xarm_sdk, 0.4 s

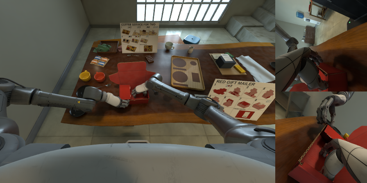R 549 -16 19, 6 2 -100, -9 100 1, 58, tips 13 14 134, 25 88 135, 6 88 135, -12 89 132. L 464 116 95, 54 -36 -76, 56 83 0, 65, tips 12 -10 134, 25 -91 135, 7 -91 135, -11 -92 131. Base. Head 0 57. Camera 122 1 757, 54 0 -84, 0 -100 0
right.set_servo_cartesian([549.2, -16.4, 18.7, 179.4, 3.8, -174.7])
right.set_gripper_position(478)
right.move_thumb(12.5, 13.7, 134.0)
right.move_index(24.7, 88.0, 135.2)
right.move_middle(6.5, 88.3, 135.2)
right.move_ring(-11.6, 88.6, 131.6)
left.set_servo_cartesian([463.6, 116.0, 95.4, 179.8, 40.7, 145.8])
left.set_gripper_position(530)
left.move_thumb(11.9, -10.3, 134.3)
left.move_index(25.3, -91.2, 135.3)
left.move_middle(6.8, -90.9, 135.5)
left.move_ring(-10.9, -91.6, 131.5)
base.move(0.0, 0.0, 0.0)
head.move(0.0, 57.2)

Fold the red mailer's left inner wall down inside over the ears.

right.set_servo_cartesian([549.1, -17.3, 9.6, 180.3, 3.9, -175.0])
right.set_gripper_position(505)
right.move_thumb(12.4, 13.6, 134.4)
right.move_index(24.7, 92.5, 136.0)
right.move_middle(6.5, 88.7, 135.0)
right.move_ring(-11.6, 88.5, 131.5)
left.set_servo_cartesian([464.4, 109.9, 90.2, 179.9, 40.7, 145.8])
left.set_gripper_position(428)
left.move_thumb(11.9, -11.7, 134.4)
left.move_index(25.3, -91.4, 135.3)
left.move_middle(6.8, -91.0, 135.5)
left.move_ring(-10.9, -91.7, 131.5)
head.move(0.1, 57.1)
